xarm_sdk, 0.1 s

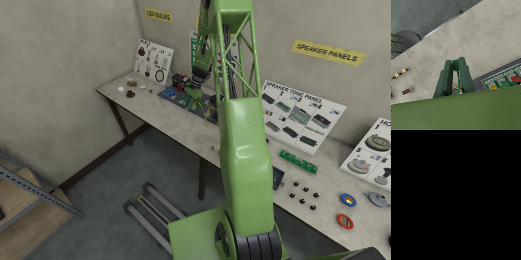R 768 -8 147, -16 42 -89, 94 35 0, 15. Base. Camera 16 171 785, 65 -20 -74, -29 -96 0
arm.set_servo_cartesian([768.2, -8.0, 147.5, -180.0, -26.5, 110.4])
arm.set_gripper_position(122)
base.move(0.0, 0.0, 0.0)

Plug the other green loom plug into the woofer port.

arm.set_servo_cartesian([790.9, -33.3, 160.2, -179.9, -17.6, 112.8])
arm.set_gripper_position(0)
base.move(0.0, -0.2, 0.0)
